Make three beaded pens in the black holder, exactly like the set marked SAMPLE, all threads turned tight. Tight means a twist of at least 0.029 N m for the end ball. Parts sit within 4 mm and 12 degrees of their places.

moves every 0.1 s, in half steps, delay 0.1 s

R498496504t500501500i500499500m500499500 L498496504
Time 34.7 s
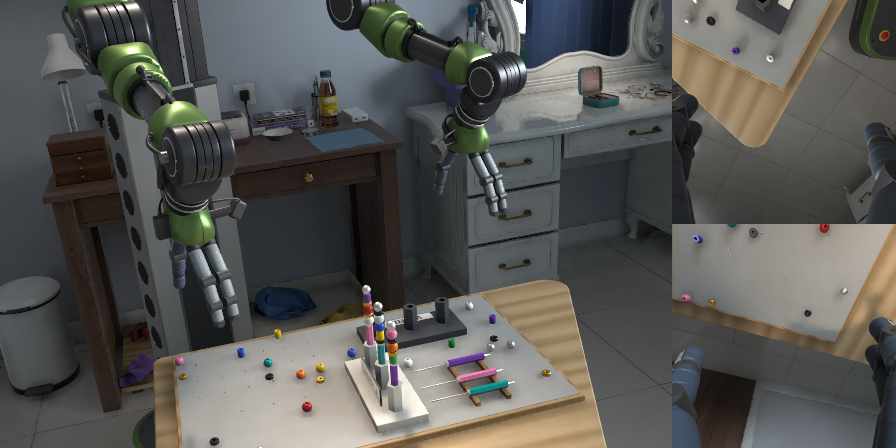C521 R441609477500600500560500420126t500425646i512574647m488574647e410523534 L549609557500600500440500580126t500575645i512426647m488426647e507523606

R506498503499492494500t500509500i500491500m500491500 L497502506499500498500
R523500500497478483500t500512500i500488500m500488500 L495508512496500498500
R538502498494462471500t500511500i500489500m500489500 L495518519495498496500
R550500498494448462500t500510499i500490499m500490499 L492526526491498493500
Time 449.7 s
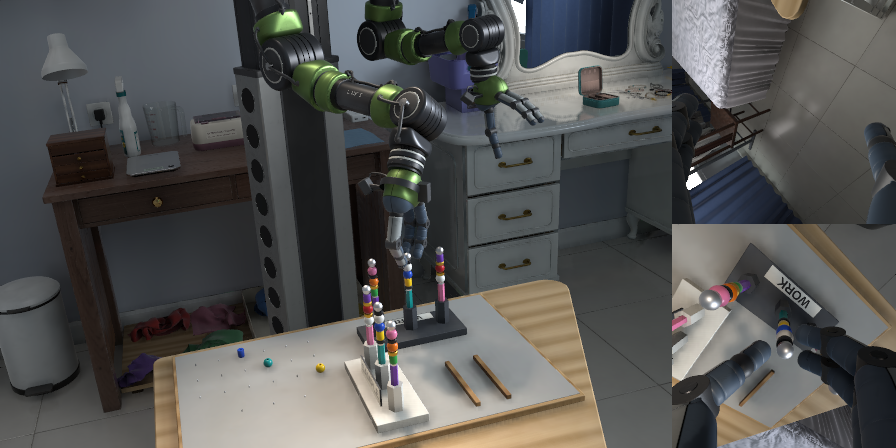C521 R518623529500600503532498595020t500481646i512517647m488518646e470551609 L588603632538576447460565564126t500575645i512426647m488426647e523556719

R502496499496360498500
R501496497495382496500
R500496496495420496500
hold
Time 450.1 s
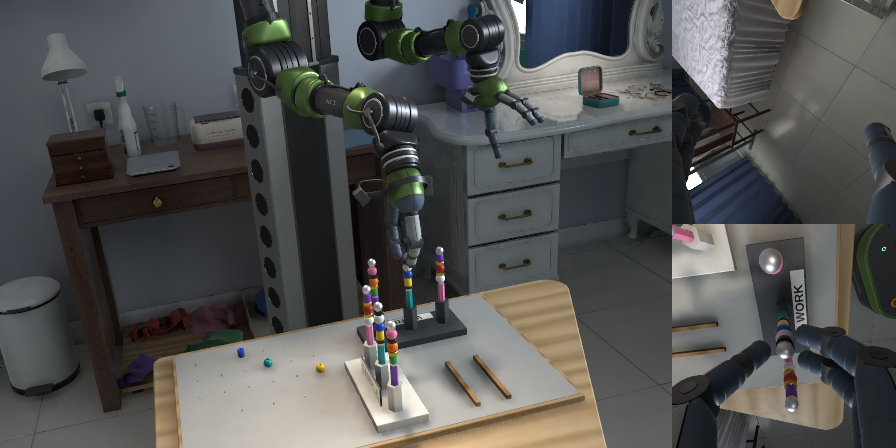C521 R518622529499600502471498596020t500481646i512517647m488518646e464553613 L588603632538576447460565564126t500575645i512426647m488426647e523556719

R500498500496480498500
hold
hold
R498498501500500500500
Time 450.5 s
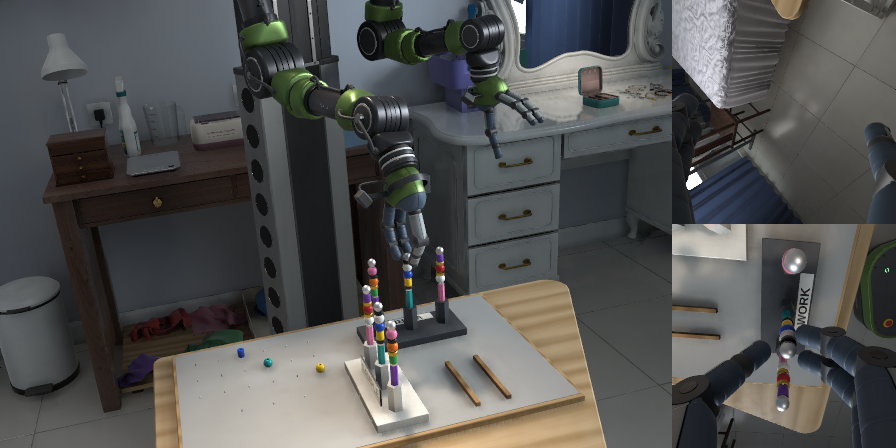C521 R519622528500600500458500591020t500481646i512517647m488518646e462554614 L588603631538576447460565564126t500575645i512426647m488426647e523556719

Rt500506499i500496500m500497500
Ri500495500m500496500
Rt500506499i500495500
Rt500505500i500495500m500496500
Rt500504500i500495500m500496500
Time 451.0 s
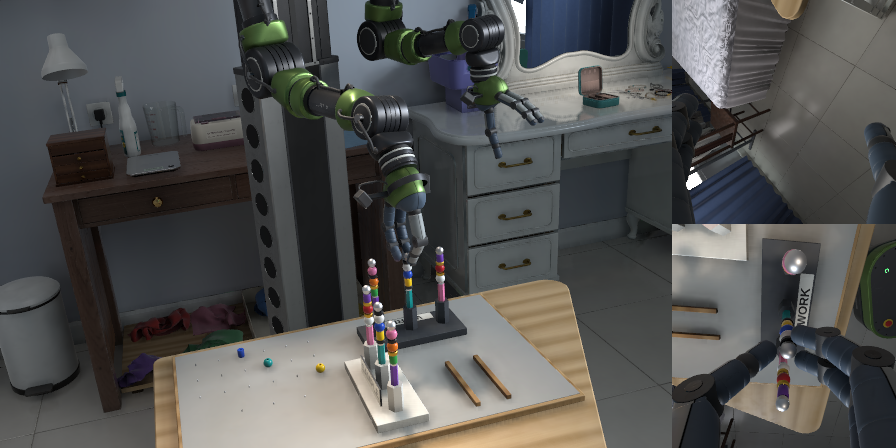C521 R518622528500600500459500591010t500487645i512513647m488515646e462554614 L588603631538576447460565564126t500575645i512426647m488426647e523556719

Rt500504500i500495500m500496500
Rt500499500i500495500m500496500
Rt500499500i500494500m500501500
Rt500504499i500498499m500498499
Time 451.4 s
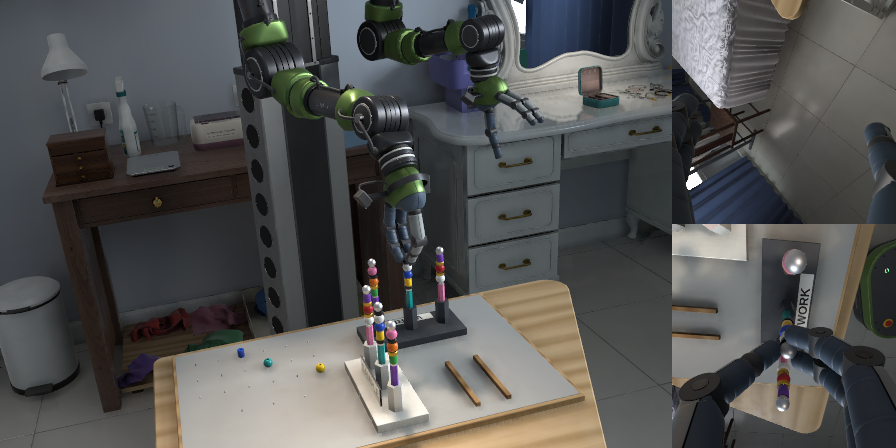C521 R518622528500600500459500591004t500489646i512509647m488512647e462554614 L588603631538576447460565564126t500575645i512426647m488426647e523556719

Rt500508497i500498498m500496498
R499500503500504500500t500506498i500498498m500496499
R499500503502528499500i500497498m500495498
R498500504502558499500
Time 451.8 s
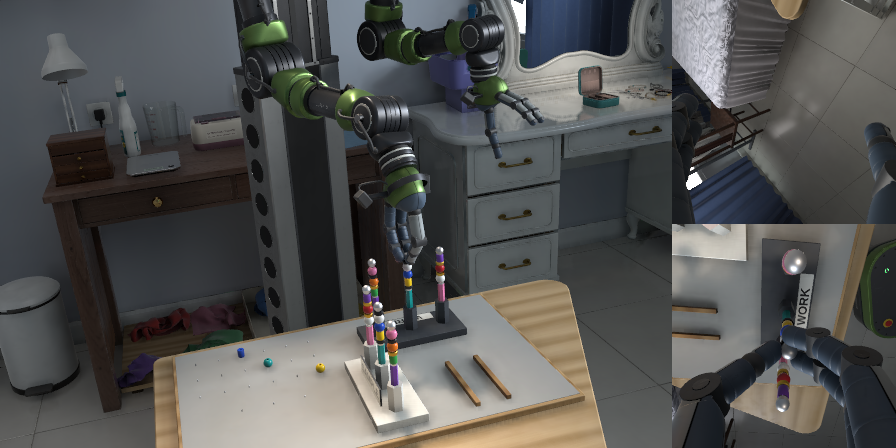C521 R518622528500600500460500592002t500490645i512507646m488512646e462554614 L588603631538576447460565564126t500575645i512426647m488426647e523556719

R497498502500588500500i500497499
R497498502501608502500
R497498502499620503500t500506498m500496499
R497498502498624501500
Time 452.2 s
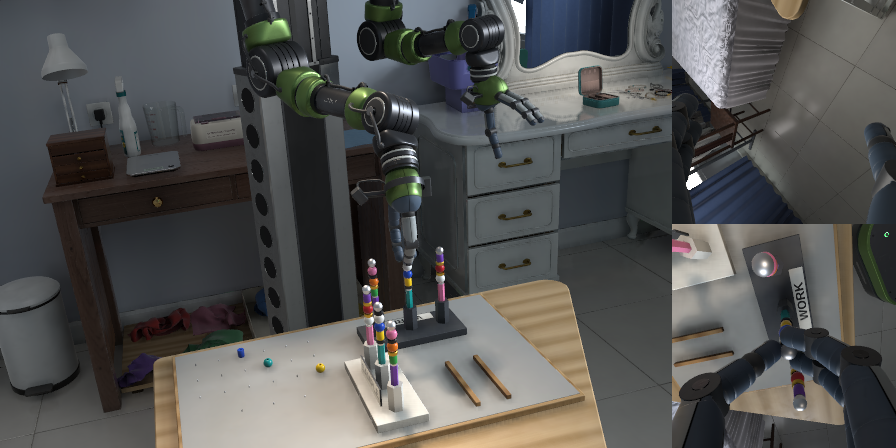C521 R518623528500600501495499600001t500490645i512505645m488511646e465553613 L588603631538576447460565564126t500575645i512426647m488426647e523556719

R497498502497626502500t500507497m500495498
R497498502498626504500i500499499
R497496502499626503500
R497496502499626503500
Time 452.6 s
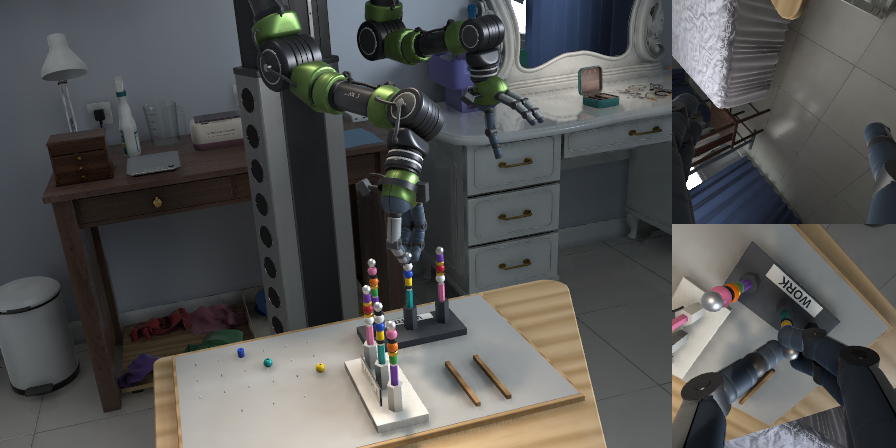C521 R518623529501600501563499577000t500492644i512504645m488511646e474548605 L588603632538576447460565564126t500575645i512426647m488426647e523556719

R498496504499624503500
R498496504502624503500
R498496504502618503500
R496494505502606503500
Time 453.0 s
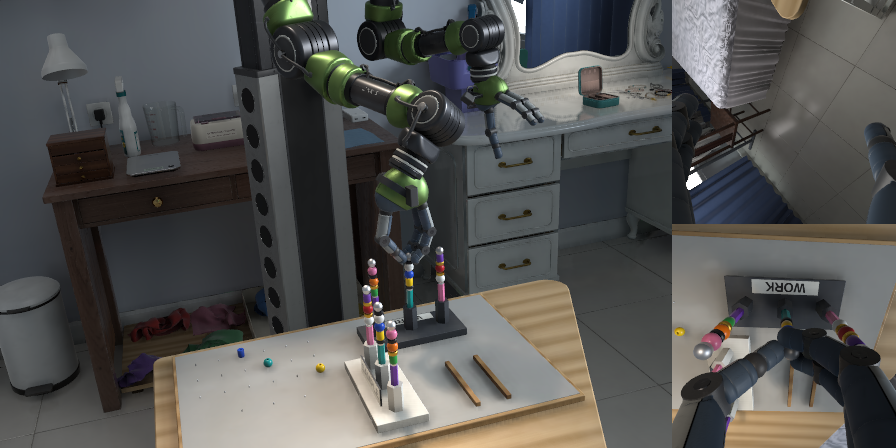C521 R518623529501600500597499522000t500492644i512503644m488512646e482539594 L588603631538576447460565564126t500575645i512426647m488426647e523556719

R498494504501576502500
hold
hold
Rt500503499i500502501m500495498
